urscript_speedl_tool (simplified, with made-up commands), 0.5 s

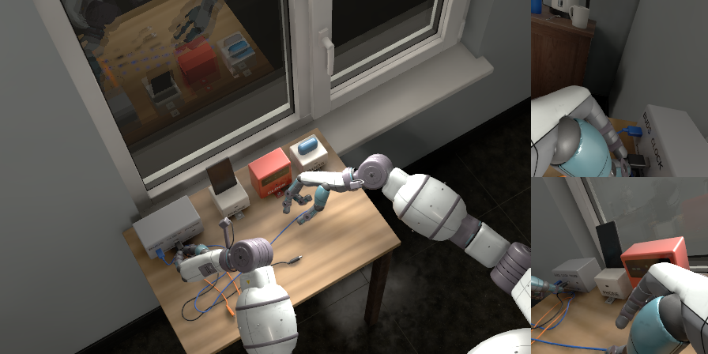R -42 1897 882, -55 60 -58, -75 -5 66, 14, tips 22 34 153, 23 82 155, 9 54 92. L -345 1902 773, -44 68 59, 76 -7 65, 0, tips 21 -47 153, 25 -68 155, 9 -56 78. Base. Camera 1946, -6 88 46, 100 7 0

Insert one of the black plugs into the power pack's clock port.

right: speedl(in_tool([0.000, 0.000, 0.000, 0.00, 0.00, 0.00]), a=5)
right: rq_move(225)
right: set_thumb([0.000, 0.000, 0.000])
right: set_index([0.000, 0.000, 0.000])
right: set_middle([0.000, 0.000, 0.000])
left: speedl(in_tool([0.006, 0.001, 0.005, 0.00, 0.00, 0.00]), a=5)
left: rq_move(255)
left: set_thumb([0.001, -0.011, -0.004])
left: set_index([0.002, 0.011, -0.005])
left: set_middle([0.000, 0.000, 0.000])
set_base([0.000, 0.000, 0.000])
